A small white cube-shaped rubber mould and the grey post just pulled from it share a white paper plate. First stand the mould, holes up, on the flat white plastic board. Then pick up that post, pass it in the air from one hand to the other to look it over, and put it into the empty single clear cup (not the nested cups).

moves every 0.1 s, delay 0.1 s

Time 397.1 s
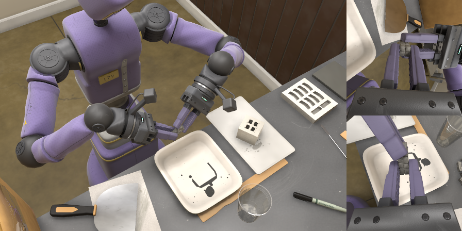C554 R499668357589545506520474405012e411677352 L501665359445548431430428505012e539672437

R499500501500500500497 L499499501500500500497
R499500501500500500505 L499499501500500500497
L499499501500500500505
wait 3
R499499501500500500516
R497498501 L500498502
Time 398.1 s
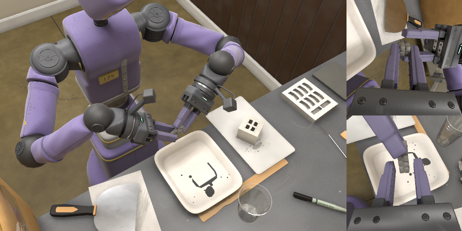C554 R498667357589545506520474405028e409677352 L503664360446548431431428505012e540672438

R477488500 L522494499501497494500
R474486499 L528499486503495491500
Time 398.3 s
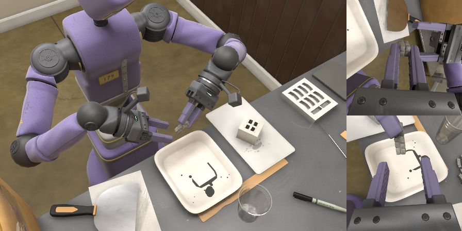C554 R493664357589545506520474405041e405675352 L508663360449550430428431503012e540670439

R483491499 L518501487502496493500e501483494
R494497500e500502501 Le504478505
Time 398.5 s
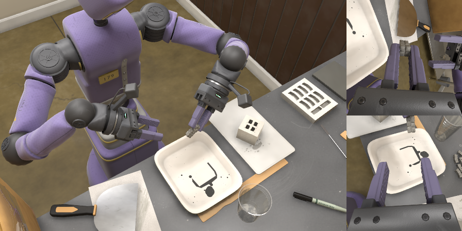C554 R489662356589545506519474405041e402674353 L512663356453554430424435500012e540666437

L501499501e504478508
Le503479508
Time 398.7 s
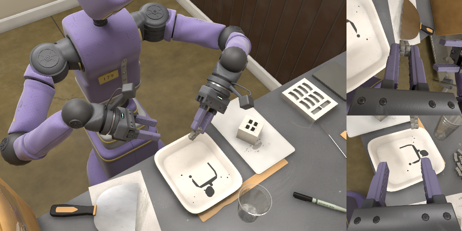C554 R489662357589545506520474405041e402675353 L512663356454554430424435500012e542662440

R499499501 Le502478508
Le501479506
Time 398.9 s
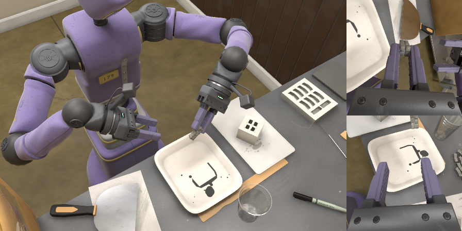C554 R489662357589545506520474405041e402675353 L513663356454554430424435500012e542657442

Le500479504
Re501501501 Le498480503
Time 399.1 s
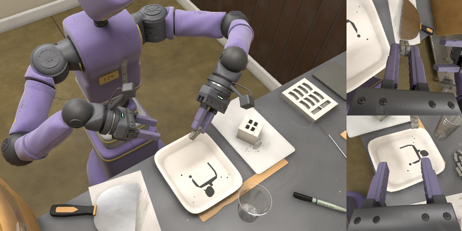C554 R489662356589545506520474405041e403675352 L513663356454554430424435500012e542652444

Le497480501
R499500501500500500527 L500501500501499499500e497484499
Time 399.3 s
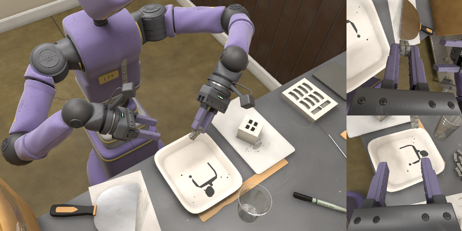C554 R489662357589545506520474405041e403675353 L513663356454554430424435500012e542650444

R494497500 L509503490502496494500e496488490
R489494500 L519505479503493488500e494490479
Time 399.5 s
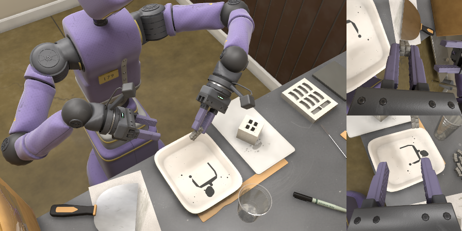C554 R489662357589545506520474405041e403675353 L513663356456555429423436498012e541646445

R490495500 L523507475504492486500e492490475
L523507476504491485500
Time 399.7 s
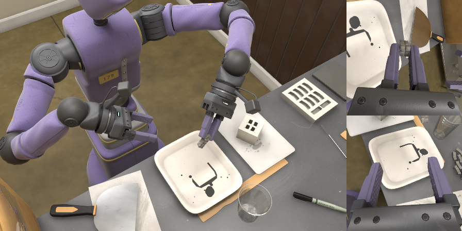C554 R486661356589545506520474405068e400674353 L520665349468563429416446491012e539642439

L522507478504490485500
L522507478504490485500
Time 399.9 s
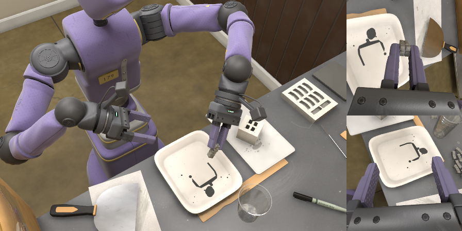C554 R486661356589545506520474405068e400674353 L525667344480568429412456483012e537640434

L522507478504491485500
L522507478504491485500
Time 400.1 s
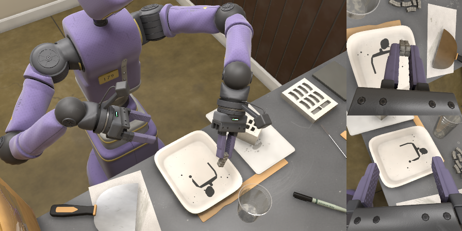C554 R486661356589545506520474405068e400674353 L530668339492572431409467476012e534638428

L522508478504491485500
L524508477504491485500
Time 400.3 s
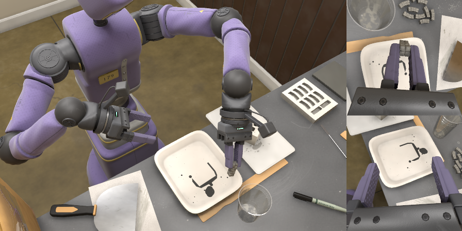C554 R486661356589545506520474405068e400674353 L535670333505574433408478469012e531638422

L525509475504491485500
L525509474504491486500
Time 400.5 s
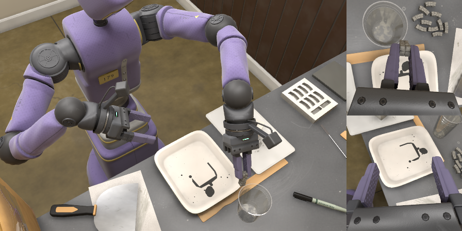C554 R486661356589545506520474405068e400674353 L541672328517575436408489462012e525639414

L520507479502494490500
L512506487501496494500
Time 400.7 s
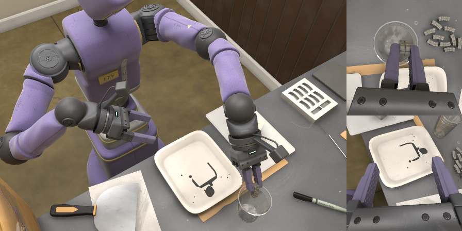C554 R486661356589545506520474405068e400674353 L545673323525575438409496458012e522641409

L505505497
L499505504500499499500
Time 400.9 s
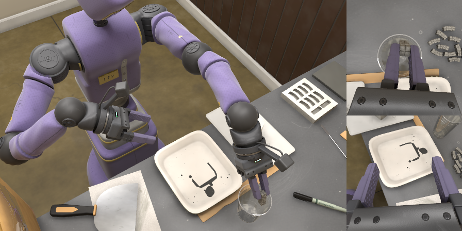C554 R486661356589545506520474405068e400674353 L548674320529574439410499456012e513645402

L498503506
hold
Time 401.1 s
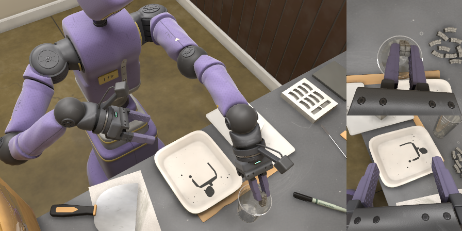C554 R486661356589545506520474405068e400674353 L548674320530574439410500456012e511647400

hold
hold
hold
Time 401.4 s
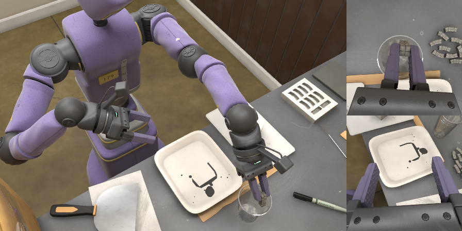C554 R486661356589545506520474405068e400674353 L548674320529574440410500456012e511647400

hold
hold
R501499502
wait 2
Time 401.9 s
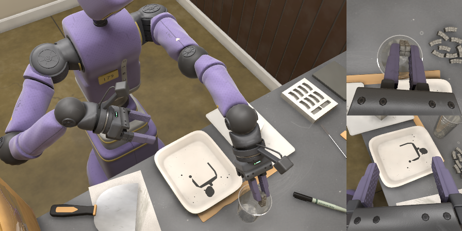C554 R486661356589545506520474405068e400674353 L548675320529574439410500456012e511647400

hold
L498507506
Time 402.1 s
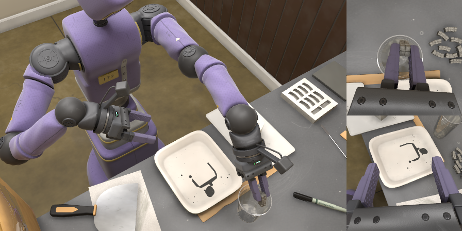C554 R486661356589545506520474405068e400674353 L548675320529574439410500456012e511647400

L499515507501499500500
R500500502 L499523508
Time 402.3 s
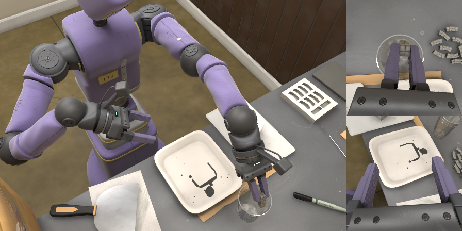C554 R486661356589545506520474405068e400674353 L548678320530574440410500455012e513648401

L498527507
L498523505
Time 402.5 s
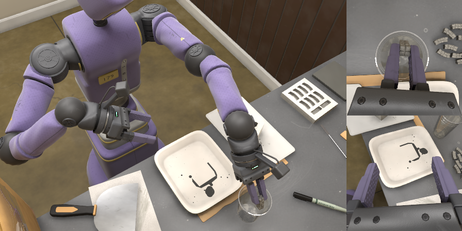C554 R486661356589545506520474405068e400674353 L548684320530575440411500455012e517649403

L498518505
L497514504
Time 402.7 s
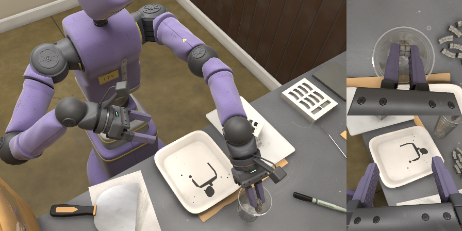C554 R486661356589545506520474405068e400674353 L548687320530575441411500455012e517650403

L498510504
L498506505
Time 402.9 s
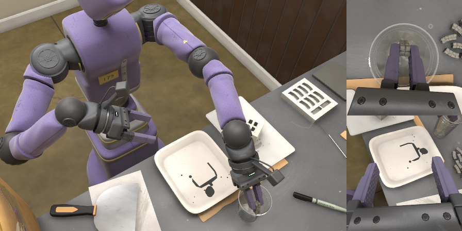C554 R486661356589545506520474405068e400674353 L548691320530575440411500455012e517652403

hold
hold
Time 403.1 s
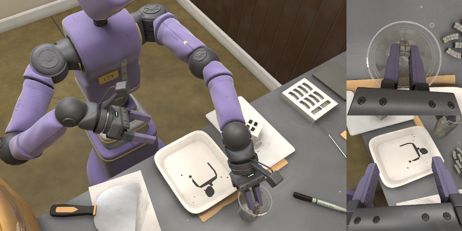C554 R486661356589545506520474405068e400674353 L548691321530575441411500455012e518652404

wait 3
L498499504500500500510
L498498504500500500507
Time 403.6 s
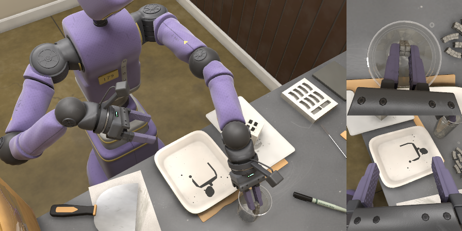C554 R486661356589545506520474405068e400674353 L548691321530575441411500455012e518652404

L498490504
L498478504
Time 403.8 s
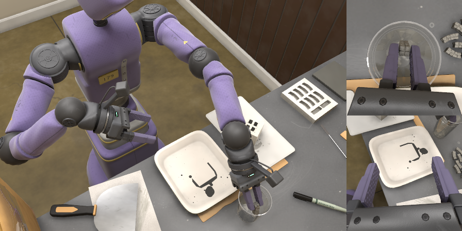C554 R486661356589545506520474405068e400674353 L548691321530575441411500455022e518651403

L498465506
L496457509500500500540
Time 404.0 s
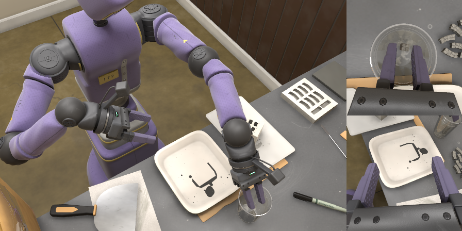C554 R486661356589545506520474405068e400674353 L548687320530575441411500455019e517650403

L492464516500500500540
L489475523500500500540
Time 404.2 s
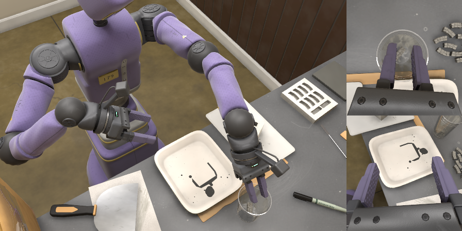C554 R486661356589545506520474405068e400674353 L547675322530575441411500455027e519642407

L489482527500500500534
L489488525
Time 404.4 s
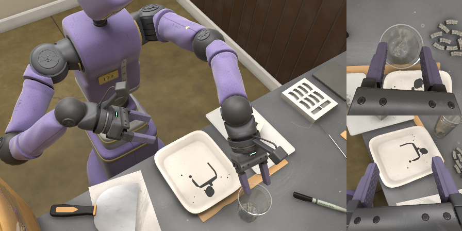C554 R486661356589545506520474405068e400674353 L545672326530575441411500455049e521639410

L490493521
L494497513
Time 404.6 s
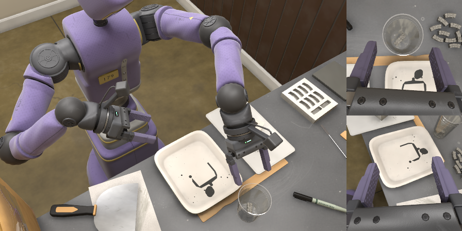C554 R486661356589545506520474405068e400674353 L542668332530575441411500455068e526634418

hold
hold
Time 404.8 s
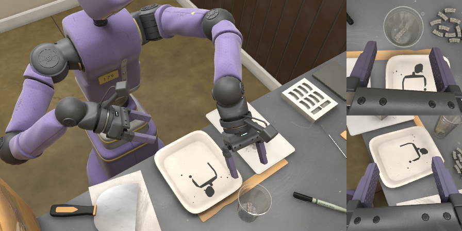C554 R486661356589545506520474405068e400674353 L542668334530575441411500455068e526633419

hold
L499500502
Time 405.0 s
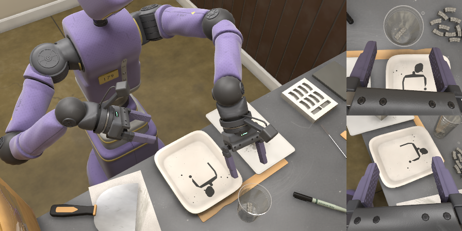C554 R486661356589545506520474405068e400674353 L542668333530575441411500455068e526633419

hold
hold
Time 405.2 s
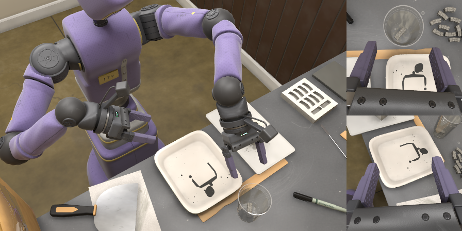C554 R486661356589545506520474405068e400674353 L542668333530575441411500455068e526633419

hold
hold
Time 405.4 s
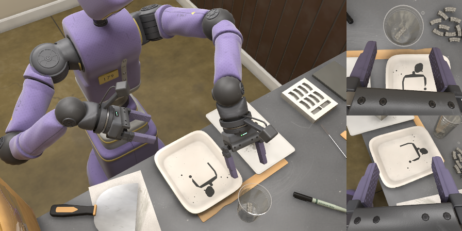C554 R486661356589545506520474405068e400674353 L542668333530575441411500455068e526634419

hold
L500499502
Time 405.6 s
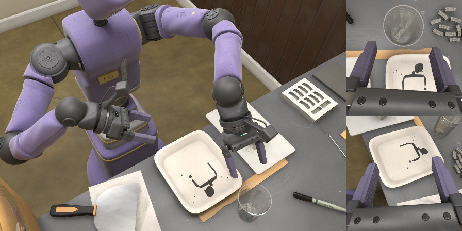C554 R486661356589545506520474405068e400674353 L542668333530575441411500455068e526634419

hold
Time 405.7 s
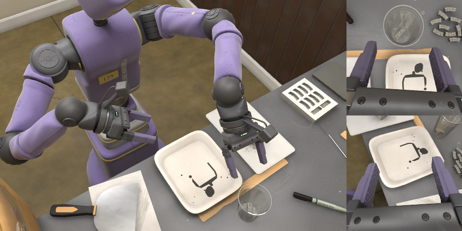C554 R486661356589545506520474405068e400674353 L542668333530575441411500455068e526634419

hold
hold
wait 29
done
